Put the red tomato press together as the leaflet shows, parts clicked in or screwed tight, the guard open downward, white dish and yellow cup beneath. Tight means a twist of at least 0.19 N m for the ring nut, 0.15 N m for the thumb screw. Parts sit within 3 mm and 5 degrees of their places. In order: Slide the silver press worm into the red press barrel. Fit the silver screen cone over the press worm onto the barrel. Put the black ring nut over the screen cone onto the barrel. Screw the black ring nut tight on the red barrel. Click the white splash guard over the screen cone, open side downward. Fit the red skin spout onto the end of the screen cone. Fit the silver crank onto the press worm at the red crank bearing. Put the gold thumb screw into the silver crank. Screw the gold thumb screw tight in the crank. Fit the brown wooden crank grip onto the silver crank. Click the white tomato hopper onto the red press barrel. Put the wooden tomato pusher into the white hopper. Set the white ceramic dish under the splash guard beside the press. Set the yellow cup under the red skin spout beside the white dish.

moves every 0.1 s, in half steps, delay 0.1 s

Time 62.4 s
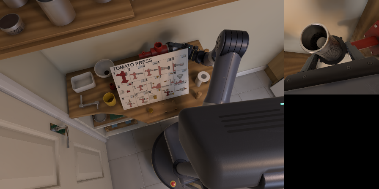C566 R530705416408504540502600494076e576628355

R498498498415500480500
R498498496412500478500
R498498496412500478500
R498498496412500478500
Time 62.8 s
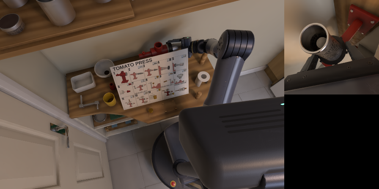C566 R530705416412541525517575436076e573619346

R498496496413500480500
R499496494411500480500
R499496494411498480500
R499496494411500480500
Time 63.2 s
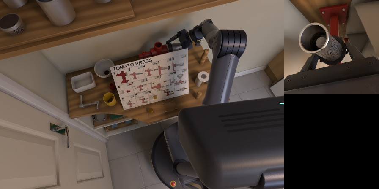C566 R530705415421561489524515404076e570622349

R499496494413500480500
R499494494417500480520
R499496494449500487500
hold
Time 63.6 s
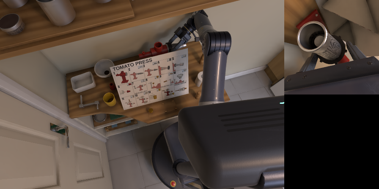C566 R530705415431554453521453414085e567638363

hold
R500500498506500503500
R500500500537500511500
R500498500571500518500
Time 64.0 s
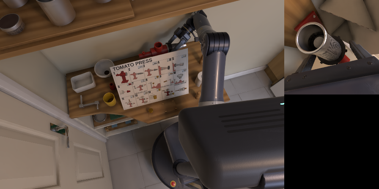C566 R530705415430555454522456413096e567640364

R500498500584500522500
R502500502590500522500
R502500502589500520500
R502496500589500520500
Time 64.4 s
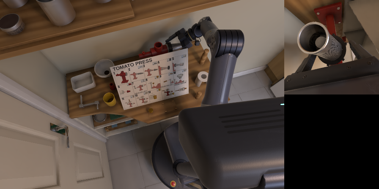C566 R529705415420559492524521405096e570624352

R502496500588500522500
R500498500588500522500
R500498500590502522500
R500496500591502520500
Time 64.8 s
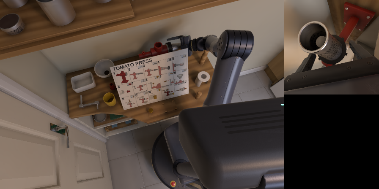C566 R529705415411537526515578440096e573618345

R502496502591500520500
R502496502583500520460
R502496500551500513460
R500496498518500506460
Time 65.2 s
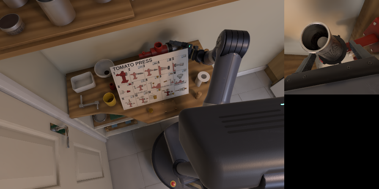C566 R530705416408503540501600497096e576627353

R498498496504500502500
hold
R500498498
R500498500500500500460
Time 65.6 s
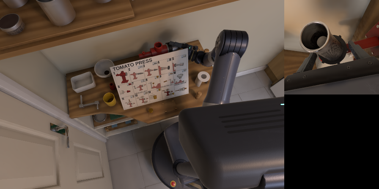C566 R530704416408500540500600501091e576629355

R500496500500500500460
R500492500502500500490
R500492500502500500490
R500492500496500500490
R500494500465500491500
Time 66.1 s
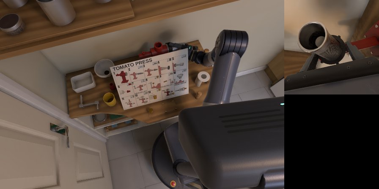C566 R530705415408500540500600500078e576629355

R500496500429498484500
R500496500415500480500
R500496498414500478500
R498496498414500478500
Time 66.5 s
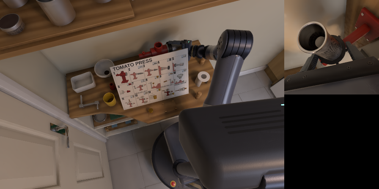C566 R530705415410527533511589456078e574620347

R498496498412500478500
R498498498414500478500
R498498498416500478500
R498498496414498478500
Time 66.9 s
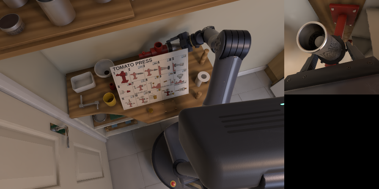C566 R530705415417556504523539411078e571620347

R498498496411498480500
R498498496413500480500
R500496496419498481500
R500498496447498487500
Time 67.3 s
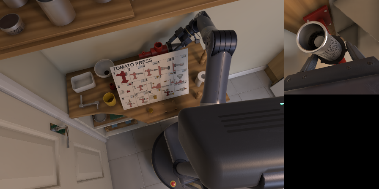C566 R530705415427559464523473407078e568633360

R500498496
hold
hold
R500498496537500511519
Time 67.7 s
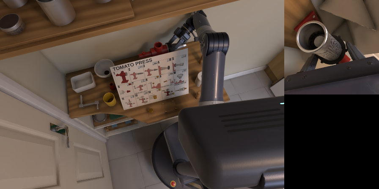C566 R530705415431553451521451416078e567641365

R498500498574500521500
R500500498586500522500
R502500502587500520500
R502496502591500520500
